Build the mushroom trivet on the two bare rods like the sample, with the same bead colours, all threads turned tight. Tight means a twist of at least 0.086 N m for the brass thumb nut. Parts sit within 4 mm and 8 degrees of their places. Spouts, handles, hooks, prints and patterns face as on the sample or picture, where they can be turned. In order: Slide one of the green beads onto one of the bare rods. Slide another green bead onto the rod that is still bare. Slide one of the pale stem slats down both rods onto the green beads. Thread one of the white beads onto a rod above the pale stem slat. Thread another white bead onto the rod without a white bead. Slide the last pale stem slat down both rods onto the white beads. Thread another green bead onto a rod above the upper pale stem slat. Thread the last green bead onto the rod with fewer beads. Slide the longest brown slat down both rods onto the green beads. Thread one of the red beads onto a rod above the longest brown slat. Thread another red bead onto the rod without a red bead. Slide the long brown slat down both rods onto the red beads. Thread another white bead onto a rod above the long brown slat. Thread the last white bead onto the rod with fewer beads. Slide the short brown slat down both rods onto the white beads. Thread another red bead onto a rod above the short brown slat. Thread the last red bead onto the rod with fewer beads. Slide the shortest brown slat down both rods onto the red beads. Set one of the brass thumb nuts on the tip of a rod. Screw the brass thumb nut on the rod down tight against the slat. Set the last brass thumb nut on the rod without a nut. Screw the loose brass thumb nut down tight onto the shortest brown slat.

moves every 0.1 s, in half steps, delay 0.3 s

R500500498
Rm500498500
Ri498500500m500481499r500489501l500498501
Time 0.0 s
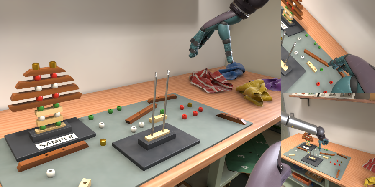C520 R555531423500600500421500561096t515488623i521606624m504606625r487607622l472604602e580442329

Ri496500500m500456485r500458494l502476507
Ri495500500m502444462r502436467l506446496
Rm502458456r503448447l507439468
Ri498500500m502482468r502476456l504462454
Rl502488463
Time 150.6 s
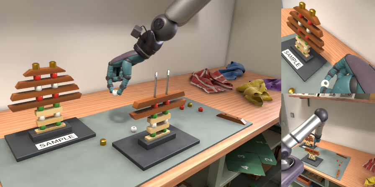C520 R487558422486596475413500549004t515534624i515562625m506544564r491541558l479540552e579449412

R580406440500486500500
R588430431500486500500e608462457
R589460429500488500500e594474463
R579484436498490500500
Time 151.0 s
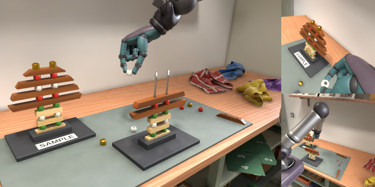C520 R498540415488596474409500542005t515534624i515562625m506545563r490542556l478541551e596438406

R560498450
R536504470
R517502485
hold
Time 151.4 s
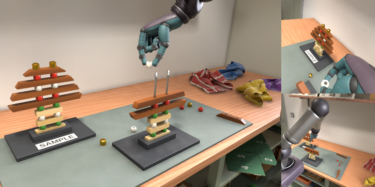C520 R511533405489596473407499536005t515534624i515562625m506545563r490542556l478542551e612432399

hold
hold
R502502498
R503506496
R503510496
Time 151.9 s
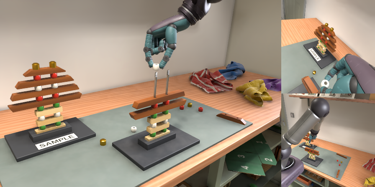C520 R514534402489596473407500536005t515534624i515562625m506545563r490542556l478542551e615431397

R503512496
R502512498
R502512498
R500512498
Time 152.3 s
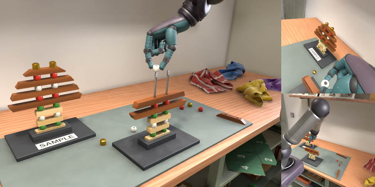C520 R514535402489596472407500536005t515534624i515562625m506545563r490542556l478542551e615431398

hold
hold
R502500498
hold
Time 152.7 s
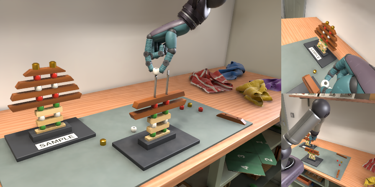C520 R514537402490596473407500536005t515534624i515562625m506545563r490542556l478542551e614432399

hold
R502526498
R500554498
R500578498
R500582498
R502566498
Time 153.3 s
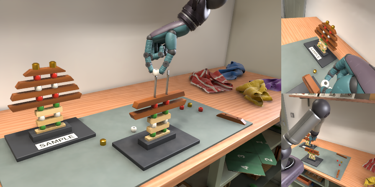C520 R514538402489596473407500536005t515534624i515562625m506545563r490542556l478542551e614433400

R503548496
hold
R502512498
hold
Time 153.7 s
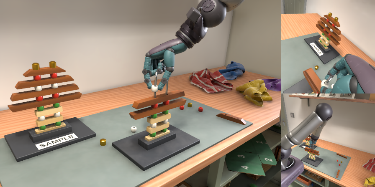C520 R514550402489595472407500536005t515534624i515562625m506545563r490542556l478542551e608438406

hold
hold
Rt501506498i501494498r500501500
R502496498t500502499i500498499
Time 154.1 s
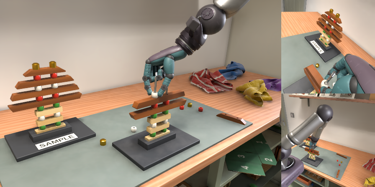C520 R514554402489596472407500536005t515534624i515562625m506545563r490542556l478542551e606440408

Rt500499500i500501500r500499500
R502494498t500497500i500503500r500499500
R502490500t500495500i500505500
R502484500t500492500i500506500m500499505r500500503l500499503
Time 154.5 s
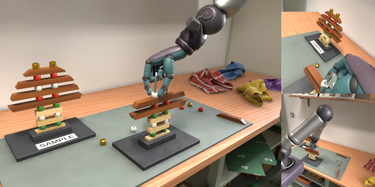C520 R514554402490596473407500536005t516533624i515562625m506545563r490543556l478542551e606440408

R502468502t500494500i500503500m500499506r500499503
R503450507m500500507r500499507l501498506
R504422513498500500500m500500506l500499503
R503400519498500502500m500500502
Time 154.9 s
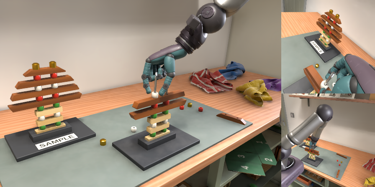C520 R514552402489596473407500536013t515528624i515567625m506544564r490541557l478541551e607439407

R499384526496500501500m500500502r500500502l500500502
R494382531495500503500m500500502r500500502
R487410538r500500502
R479450545496500501500m500500502l500500502
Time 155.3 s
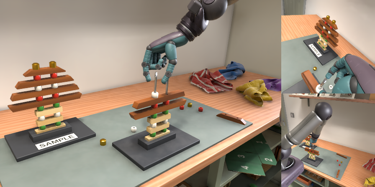C520 R515542404489595472407500536016t515525624i515569625m507544571r490540563l478540556e613436403

R469504559496500501500
R460548570494500501500
R458586573493500503500
R459612568493500503500
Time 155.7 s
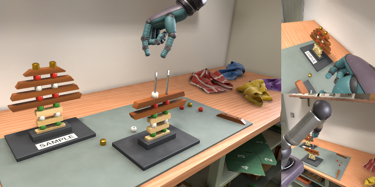C520 R513527410488595470407500536016t515525624i515569625m507543573r490540565l478540558e619434399

R467628557495500503500
R475638544496500501500
R485644534496500501500
R491648527495500503500
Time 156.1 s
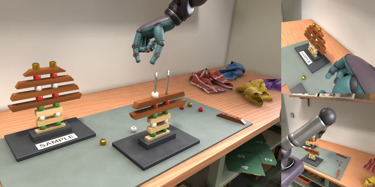C520 R506537421488593466407500536016t515525624i515569625m507543574r490540566l478540559e613446411

R494648519495502503500
R497646514495502503500
R500628508
R503604505498500502500
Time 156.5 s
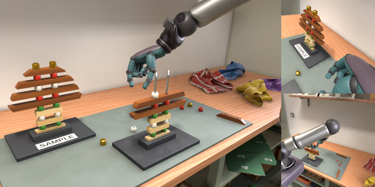C520 R503559428487592463406501535016t515525624i515569625m507543574r490540566l478540559e608464421

R504566503
R502534500
hold
hold
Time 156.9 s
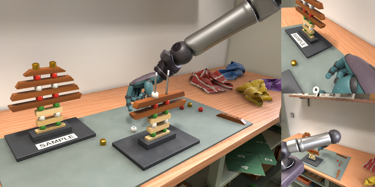C520 R502581430485591461407500536016t515525624i515569625m507543574r490540566l478540559e606483426

hold
hold
hold
R494512487
R490524476498500500500
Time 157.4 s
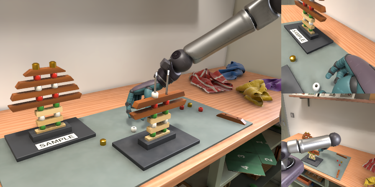C520 R502585430485591461407500536016t515525624i515569625m507543574r490540566l478540559e606487427

R487536469
R491540472
R495536481
R498526489
R499516496
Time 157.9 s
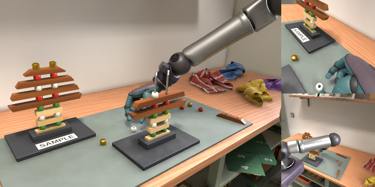C520 R501588427485591460407500536016t515525624i515569625m507543574r490540566l478540559e604489427

hold
hold
hold
R502498498
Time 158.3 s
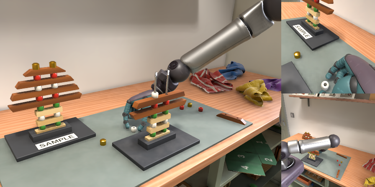C520 R500593425485590460407501536016t515525624i515569625m507543574r490540566l478540559e603492427

hold
Rt500504500i500497500
hold
Rt500504500i500497500
Rt500504500i500497500
Ri500497500
Rt500503500i500497500
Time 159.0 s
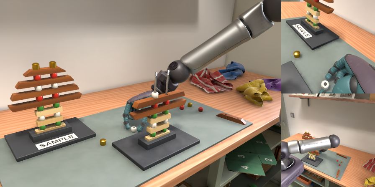C520 R500593425485591460407501536013t515527624i515567625m507543574r490540566l478540559e603493427

Rt500503500i500497500
Rt500504500i500496500
Rt500501500i500499500
Rt500505498i501495498m500500498r500500499l501500499
Rt500509497i501491497m500500497r500500497l501500497
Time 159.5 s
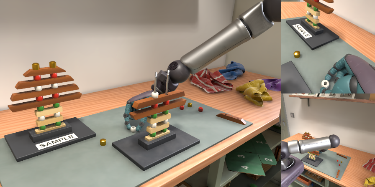C520 R500593425485591460407501536007t515532624i515563625m507543574r490540566l478540559e603493427

Rm500500497
R500492498t501509498m500500497r500500497
R502480500502500502500m500500497r500500497l501500498
R506460503m500500497l501501498e521480498
R513436508m500500497r500500497l500500498e523462496
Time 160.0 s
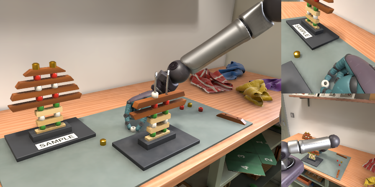C520 R500593425485591460407501536005t515533624i515562625m507544571r490540563l479540557e603493427

R522414510500506500500m500500497r500500497l500500498
R534394513500514500500
R544382512500524500500m500500497r500501498l500501498
R557378511500530500500
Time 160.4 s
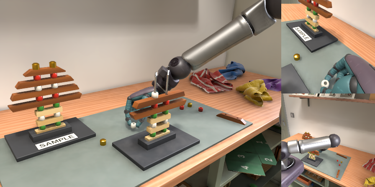C520 R501589426484591461407499536005t515533624i515562625m507544568r490540560l479540555e605490427

R564378506500534500500
R565380498498534500500m500501498r499501499l500501499
R565378490498534500500
R563378481500534500500
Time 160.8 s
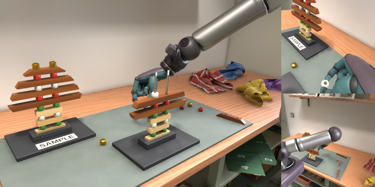C520 R507571428480591463411499545005t515533624i515562625m507544565r491541558l479541552e611472423

R558382470500534500500r500501499
R553390457500534500500
R541408443500530500500
R528430428500526500500
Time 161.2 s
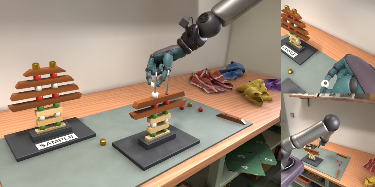C520 R517552428474591467421499561005t515533624i515562625m507545563r490542557l478542551e618449412

R515456421498520500500
R503478421
R498492436
R497500461
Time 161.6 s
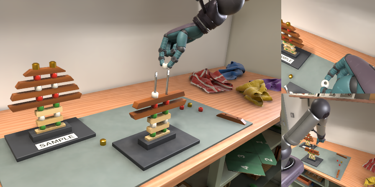C520 R523536421468591473433499574005t515533624i515562625m507545563r490542556l478542551e620430394

R499500482500500500500
R501500494
hold
hold
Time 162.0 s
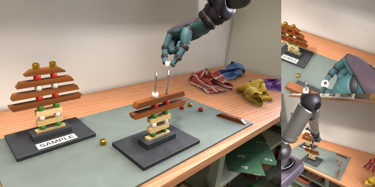C520 R523534410467591474437500578005t515533624i515562625m507545563r490542556l478542551e616422385

hold
hold
hold
R501500496
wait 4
R502502498
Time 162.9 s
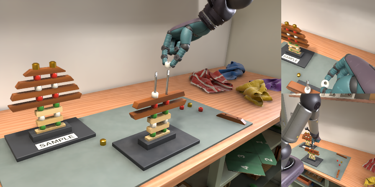C520 R523534409467591474437500578005t515533624i515562625m507545563r490542556l478542551e615422385

R502506498
R504510499
R504512501
R504514501
R502514498
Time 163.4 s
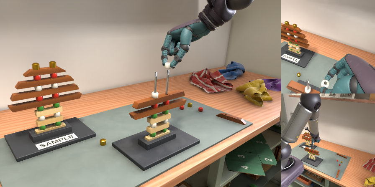C520 R523534409467591474437500578005t515533624i515562625m507545563r490542556l478542551e615422386

R500512498
hold
hold
hold
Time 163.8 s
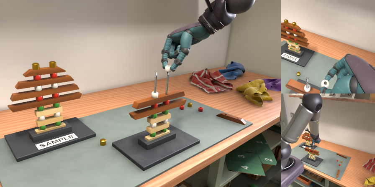C520 R524537409467591474437500578005t515533624i515562625m507545563r490542556l478542551e615424388

R502504498
R502528498
R502554498
R500576498
R500580498
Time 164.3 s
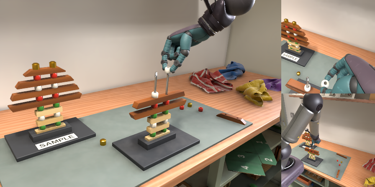C520 R524538409467591474437500578005t515533624i515562625m507545563r490542556l478542551e614424389

R502566498
R502548498
R502526498
hold
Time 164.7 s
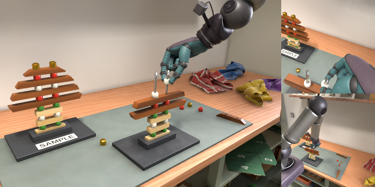C520 R523547409467590473437500578005t515533624i515562625m507545563r490542556l478542551e611430397

R502504498
hold
hold
Rt502507498i501494498
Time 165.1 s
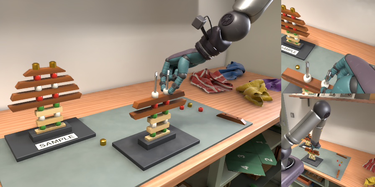C520 R524554409467591473437500578005t515533624i515562625m507545563r490542556l478542551e609435402

R502498500t500502499i500498499
Rt500499500i500501500
R504496503t499497500i500503500
R506494503t500495500i500505500
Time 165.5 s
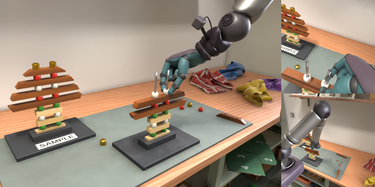C520 R524554410467591474437500578005t516533624i515562625m507545563r490542556l478542551e609435402

R508492510t500493500i500506500m500499505r500500503l500499501
R516488521t500495500i500503500m500499506r500499504l501498506
R525484539500502498500m499500506r500498507l500499504
R536484568m499500506l500499503
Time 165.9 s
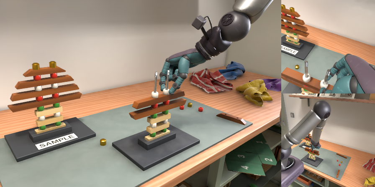C520 R524553410467591474437500578010t515530624i515565625m507545563r490542556l478542551e609435402

R542486591500504500500m499500505r500500503l500500502
R541494616500506500500m500499504r500500502
R540504634500506500500m500500502r500500502
R535518641500506500500m500500502r500500502l500500502
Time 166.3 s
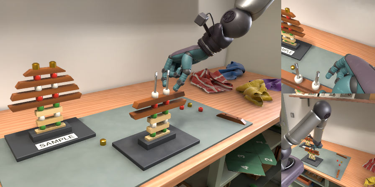C520 R527552415467591474438500578016t515525624i515569625m506544570r490540563l478540556e614434401

R530528644500506500500
R526538641500508500500r500500501
R525546639
R523554637500508500500l501499501
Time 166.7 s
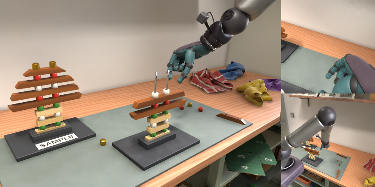C520 R533552435467591474440500580016t515525624i515569625m506543573r490540565l478540558e625442404

R524562635502508500500
R522568630502508500500
R521572628
R519574628502506500500
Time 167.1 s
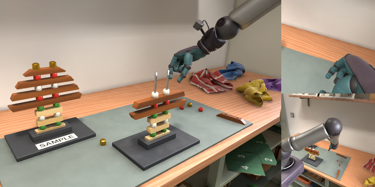C520 R537559458466591475442501582016t515525624i515569625m506543574r490540566l478540559e629456412

R517574627502508500500
R512574629
R509570626502508498500
R506560611
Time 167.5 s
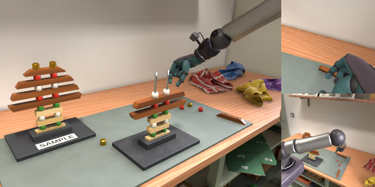C520 R540570479465591476445500584016t515525624i515569625m506543574r490540566l479539560e629474420

R503548590
R501530557500504500500
R503514529
hold
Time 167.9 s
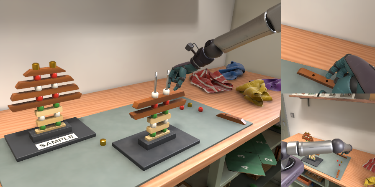C520 R541581499464591478448500585016t515525624i515569625m506543574r490540566l479539560e621493425

hold
hold
hold
hold
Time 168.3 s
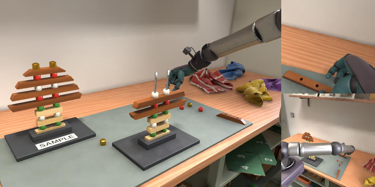C520 R542585507464591478449501586016t515525624i515569625m506543574r490540566l479539560e615501426

hold
R498496498
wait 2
R484510489502500500500
R471524480
R464536475502498500500
R469538480
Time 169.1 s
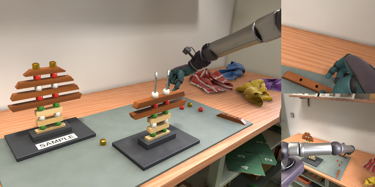C520 R541585507464591478449500586016t515525624i515569625m506543574r490540566l479539560e615500426

R480534486
R489526492
R497514495
hold
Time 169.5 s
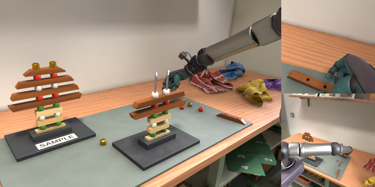C520 R537590504464591479449500586016t515525624i515569625m506543574r490540566l479539560e613503426

hold
hold
Rt500504500i500497500
hold
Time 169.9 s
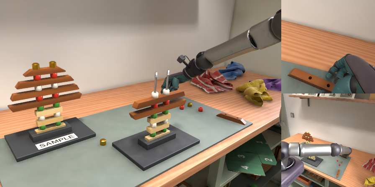C520 R536593504464591479449500586016t515525624i515569625m506543574r490540566l479539560e612505426

Rt500504500
Rt500504500i500497500
hold
Rt500503500i500497500
Rt500503500i500497500
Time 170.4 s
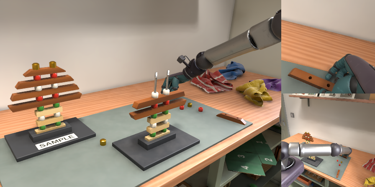C520 R536593504464591479449500586011t515529624i516566625m506543574r490540566l479539560e612505426

Rt500504500i500497500
Rt499500500i499500500
Rt500506498i500494498m500500499r500500499l500500499
Rt501513496i502487496m500500497r500500497l500500497
Rt502517494i503484494l501500497
Rm500500497r500500497
